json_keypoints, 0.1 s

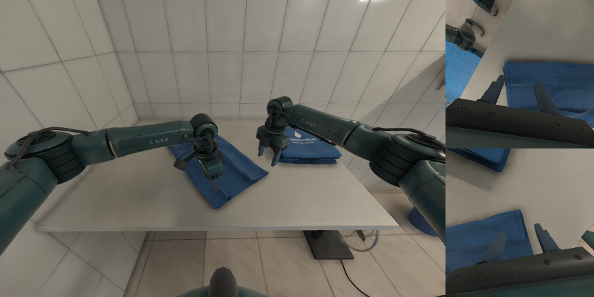R 600 -173 904, 3 2 -100, -83 -56 -3, 59. L 485 41 895, 3 -5 -100, 91 42 1, 60. Base. Head 0 36. Camera 117 0 1302, 81 0 -59, 0 -100 0
{"right": {"points": [596.3, -175.2, 1024.1, 632.9, -151.0, 905.5, 567.2, -195.6, 902.8]}, "left": {"points": [481.1, 46.3, 1015.0, 521.7, 57.6, 895.6, 448.8, 24.0, 894.7]}, "base": [0.0, 0.0, 0.000], "head": [0.002, 0.629]}

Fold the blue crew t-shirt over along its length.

{"right": {"points": [596.4, -167.3, 1016.1, 631.6, -142.4, 897.3, 566.7, -188.2, 895.1]}, "left": {"points": [471.6, 35.0, 1009.9, 511.0, 48.8, 890.5, 441.3, 8.9, 889.9]}, "head": [0.003, 0.629]}
